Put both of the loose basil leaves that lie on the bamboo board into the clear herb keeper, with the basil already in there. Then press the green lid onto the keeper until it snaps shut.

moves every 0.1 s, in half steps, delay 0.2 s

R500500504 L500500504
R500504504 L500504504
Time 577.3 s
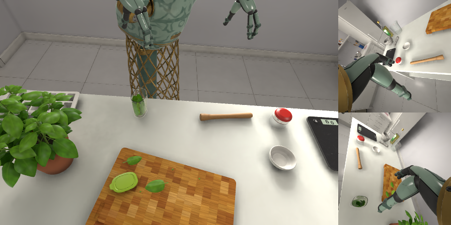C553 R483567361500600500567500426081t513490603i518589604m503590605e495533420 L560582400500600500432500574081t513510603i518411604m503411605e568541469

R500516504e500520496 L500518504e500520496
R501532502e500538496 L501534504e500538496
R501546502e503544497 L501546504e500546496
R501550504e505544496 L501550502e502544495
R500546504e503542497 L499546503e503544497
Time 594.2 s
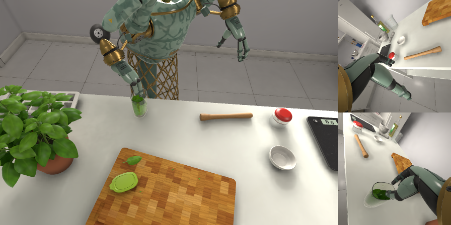C553 R480620362519598503558492419012t513522605i513556605m506537562e491556411 L560604400500600500432500574081t513510603i518411604m503411605e568562469

R500502404500518511500t500499500
R500510404500516511500
R499514408498516511500
R499518413497518510500
R500526416497518510500
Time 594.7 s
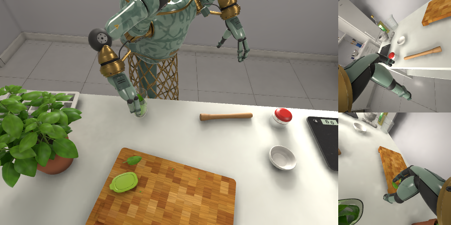C553 R480615338510599503546498411026t513513605i513566605m506537562e493563399 L560604399500600500432500574081t513510603i518411604m503411605e568562469

R500532423497516510500
R500534438498512507500
R498532456498508505500
R498518479
R499504498
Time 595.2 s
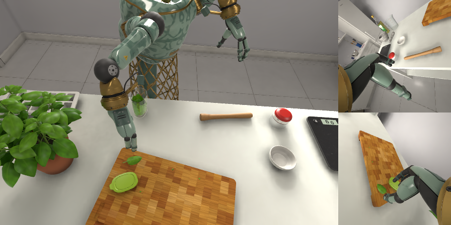C553 R480622315501600503533502406026t513513605i513566605m506537562e491576385 L560604400500600500432500574081t513510603i518411604m503411605e568562469

hold
hold
hold
hold
R501528504t500501500i500499500
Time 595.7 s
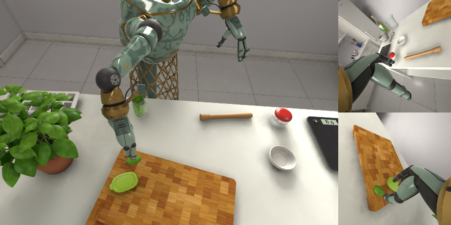C553 R479625312500600502531502405026t513513605i513566605m506537562e490578384 L560604400500600500432500574081t513510603i518411604m503411605e568562469

R506554504t500506499i500495499
R506556504t500501500i500499500
R504548505500498500500t500505500i500496500
R502538506t500502500
R500528506t500511500i500489500
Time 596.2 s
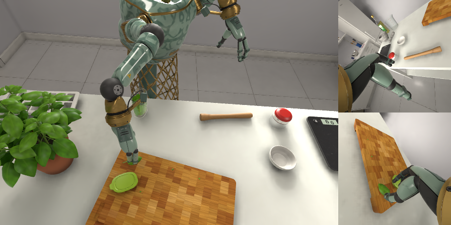C553 R480634312500600502531502405022t513516604i513563605m506537562e491582382 L560604399500600500432500574081t513510603i518411604m503411605e568562469

Rt500502500i500497500
R500502504t500505499i500495499m500500499
Rt500504500i500495500m499500501
Rt500503500i500496500
Rt500503500i500496500
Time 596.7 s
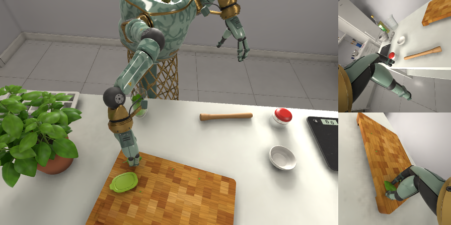C553 R480640312500600502532502405013t513521604i513557605m506537562e492584381 L560604400500600500432500574081t513510603i518411604m503411605e568562469

Rt500503500i500497500
Ri500496499m500500499
Rt500507499i501492498m500500497
Rt500507498i501492497
Ri501494498m500500497
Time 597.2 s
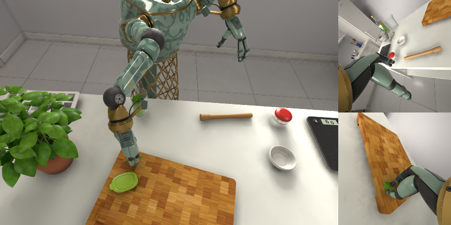C553 R480640312500600502532502405004t513527604i513551605m505536562e492584381 L560604400500600500432500574081t513510603i518411604m503411605e568562469

Rm500500497
Ri500498500
Rm500500497
hold
Rt500501500i500499500m500500497
R502500506t500500501i500501501
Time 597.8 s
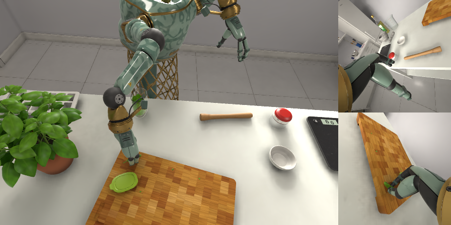C553 R480640312500600502532502405000t513532603i514544603m505537557e492584381 L560604400500600500432500574081t513510603i518411604m503411605e568562469

Rt500499501i500502501m500501500
Rm500500502
R500498504m500500503
Rt500499500m500500503
Rm500500503
Rt500504499i500496499m500500501
Rt500506498i500494498m500500498
hold
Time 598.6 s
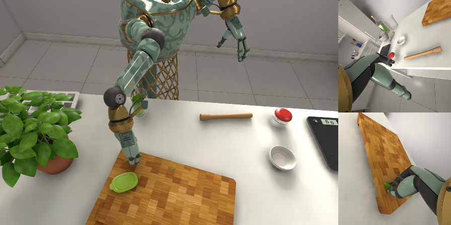C553 R481640312500600502532502405000t513530604i514546604m505537559e492584382 L560604400500600500432500574081t513510603i518411604m503411605e568562469

Ri501496499
Rm500500498
R500498504m500500498
R500486504t500505499m500500498
R500472504m500500498
R500464504i500496498
R500464504t500506498i500495498m500501498
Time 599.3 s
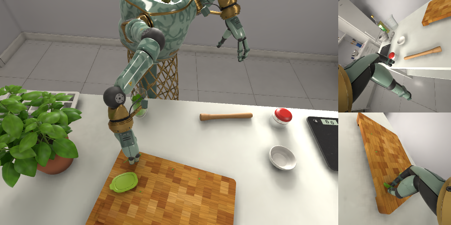C553 R481639312500600502532502405000t513532603i515544604m505537555e492583382 L560604399500600500432500574081t513510603i518411604m503411605e568562469

R500476504
hold
hold
hold
hold
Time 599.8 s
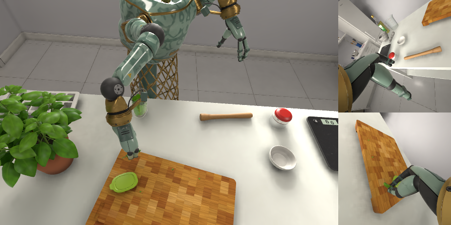C553 R481632312500600502532502405000t513532604i514544604m505538553e491581383 L560604400500600500432500574081t513510603i518411604m503411605e568562469

R501478530504492494500
R499454554508484488500
R499448569510478486500
R500452579511472485500
R499460582515470484500
R498468580514472482500
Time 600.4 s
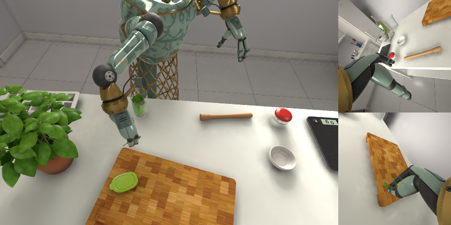C553 R481625321507600507542503409000t513532604i514544604m505538553e490573387 L560604400500600500432500574081t513510603i518411604m503411605e568562469

R500474579514472482500
R501478581514470482500
R501480581515470484500
R501484581515470484500
R501494581514472482500
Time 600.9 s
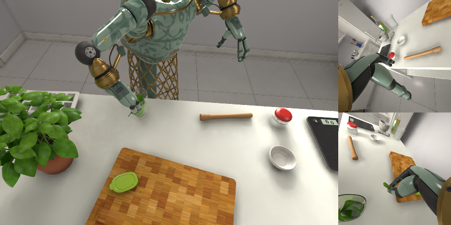C553 R481616343519596522566504425000t513532604i514544604m505538553e485564393 L560604399500600500432500574081t513510603i518411604m503411605e568562469

R500502577514472482500
R499508565512476487500e482494505
R500512549509482490500
R501508530506490493500
hold
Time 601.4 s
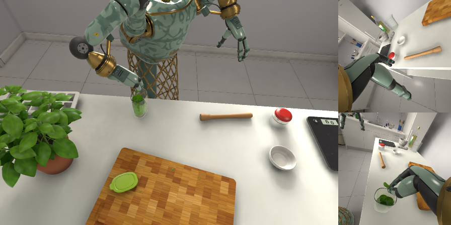C553 R481615364526588539583501444000t513532604i514544604m505538553e480559397 L560604400500600500432500574081t513510603i518411604m503411605e568562469

hold
hold
R500516506t501512495i502488495m500499501
R497532510t503521490i504480489
R496536506t503525487i505476486
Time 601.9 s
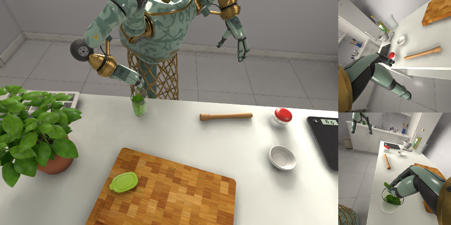C553 R481616367527586543585500448000t513532604i514544604m505538553e479559398 L560604400500600500432500574081t513510603i518411604m503411605e568563469

R496534501
R497528499t503525487m500501499
R497520497
R497510499t502518492i503483491m500500502
Rt501505498i501497498m500498504
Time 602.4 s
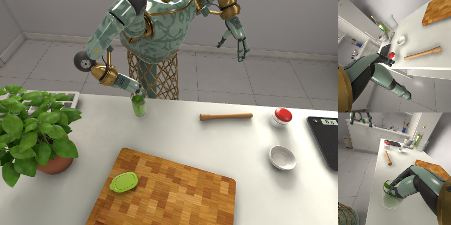C553 R481625367527586543585500448000t513533603i514543604m505538553e478562394 L560604399500600500432500574081t513510603i518411604m503411605e568562469

R501498504t500495501i499507501m500498507
Rt500494501i498509501m500499507
Rt500493501i498509501
Rt500496501i499504501m500501503
Rt500499500
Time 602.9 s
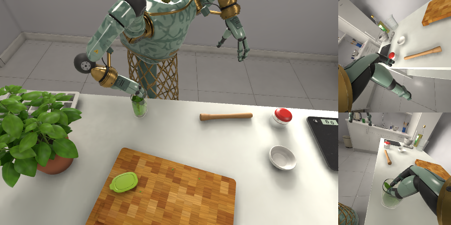C553 R480626367527586543585500448001t513529604i513550605m505536560e478563393 L560604400500600500432500574081t513510603i518411604m503411605e568562469

Ri500499500
hold
hold
R500480504t500495500i500505500
R500462504
R500454504
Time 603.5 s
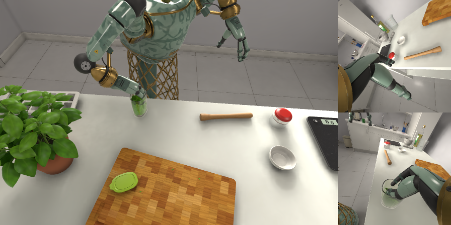C553 R480626367527586543585500448004t513527604i513551605m505537562e478563393 L560604400500600500432500574081t513510603i518411604m503411605e568562469

R500454504
R500472504
R501492502
hold
hold
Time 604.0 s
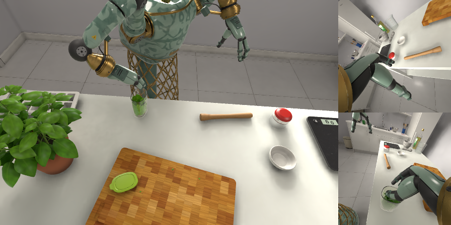C553 R480616367526587543585500448012t513522604i513556605m505537562e479560397 L560604400500600500432500574081t513510603i518411604m503411605e568562469

hold
hold
R500494478492504507500t500495500i500504500
R499488451484510515500t500487500i500513500
R499488436482512520500t500479500i500521500
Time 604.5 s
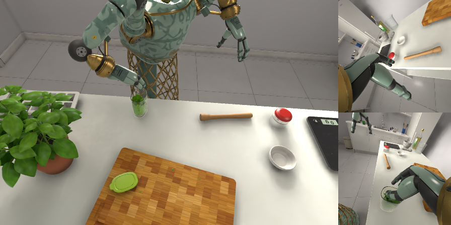C553 R480616367527586543585500448012t513522604i513556605m505537562e479560397 L560604400500600500432500574081t513510603i518411604m503411605e568562469

R499490425480514520500t500481500i500519500
R500494421476516522500
R498496422476516522500t500494500
R499498423476516522500
R499502423476516522500
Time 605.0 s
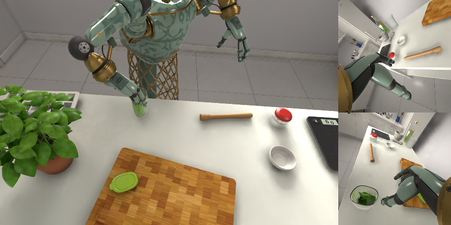C553 R480614347514596525578505438044t513501604i513578606m505537562e482563394 L560604399500600500432500574081t513510603i518411604m503411605e568563469

R498504422474516523500
R498506422474516523500
R500508421476516522500
R500512421476514522500
R498522422476514522500
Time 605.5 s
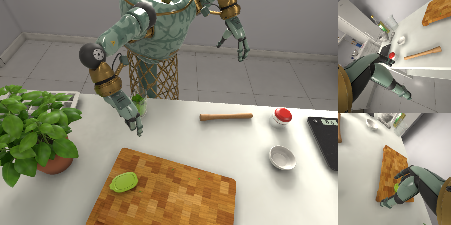C553 R479614324494600503567506426047t513499604i513579606m505537562e485570388 L560604400500600500432500574081t513510603i518411604m503411605e568562469

R497530426476514520500
R499530441479512517500
R499524458484510515500
R498514479
R499504498496502501500
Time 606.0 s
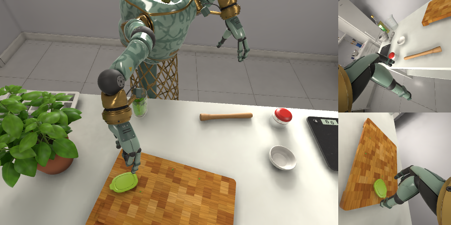C553 R478620302475596485556502417047t513499604i513579606m505537562e485583379 L560604399500600500432500574081t513510603i518411604m503411605e568562469

hold
hold
hold
hold
hold
